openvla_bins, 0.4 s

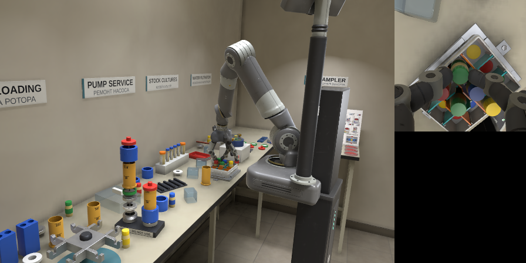R 120 144 1699, -6 91 42, 95 -8 30, 19, tips 0 -22 175, 30 94 176, 0 20 178, -30 96 176. Base. Camera 595, 3 -98 -22

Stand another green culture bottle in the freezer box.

128 131 128 128 128 128 39 128 118 131 128 128 128 128 142 132 128 128 128 128 128 128
